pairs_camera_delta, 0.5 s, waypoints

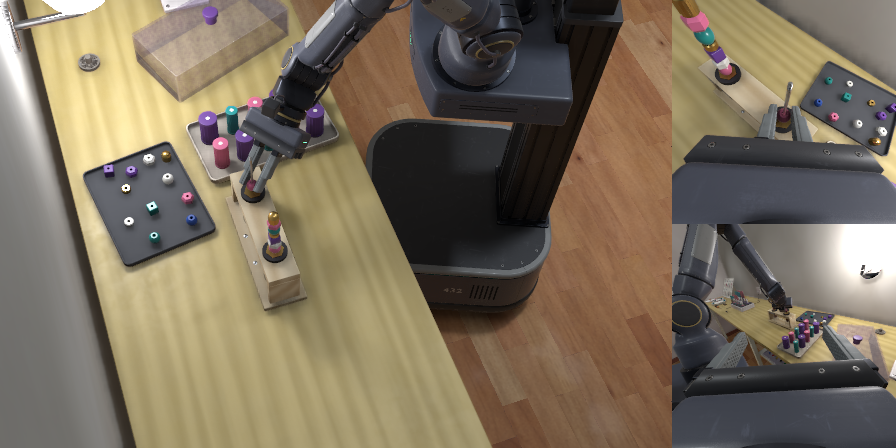R 76 -614 1868, -39 82 -42, -92 -31 24, 110. L -147 -75 1726, -43 87 22, -83 -48 28, 20. Base. Camera 1537, 3 -54 -84

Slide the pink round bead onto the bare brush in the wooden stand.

R: position x=+0 y=+0 z=+0 rotation rx=+0.0 ry=-0.1 rz=+0.0 | L: position x=+0 y=+4 z=+7 rotation rx=+0.1 ry=+0.0 rz=+0.0 grip=+15
